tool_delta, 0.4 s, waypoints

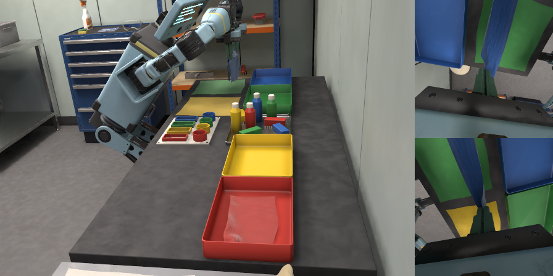R 72 433 1962, 1 100 0, 98 -1 -21, 3. L 114 434 2162, 0 100 1, -98 0 21, 2. Base. Camera 618, -3 39 92, 100 8 0

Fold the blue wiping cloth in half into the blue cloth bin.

R500500500500500500499 L500500500500500500501 B500500500
